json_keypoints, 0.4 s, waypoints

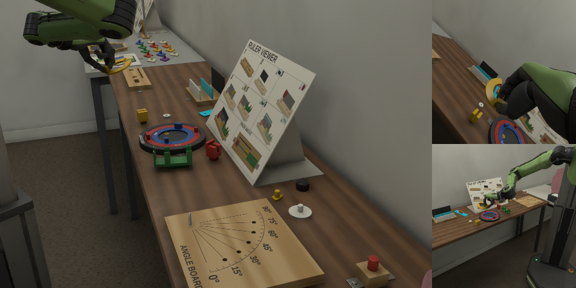R 316 -586 213, -7 -41 -91, -9 -90 42, 5, tips 15 35 124, 24 55 125, 7 55 125, -10 40 60. Base. Camera -837 96 548, 65 -64 -42, -71 -71 -2
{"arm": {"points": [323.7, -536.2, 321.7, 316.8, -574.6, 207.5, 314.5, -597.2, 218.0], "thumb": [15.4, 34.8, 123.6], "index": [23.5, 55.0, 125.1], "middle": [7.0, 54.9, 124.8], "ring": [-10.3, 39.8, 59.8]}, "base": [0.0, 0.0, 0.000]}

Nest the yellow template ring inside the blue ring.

{"arm": {"points": [313.0, -605.7, 246.0, 313.2, -639.3, 130.4, 319.3, -657.0, 137.2], "thumb": [17.1, 50.6, 117.8], "index": [22.0, 47.5, 122.2], "middle": [6.0, 47.0, 121.1], "ring": [-10.3, 39.8, 59.9]}}
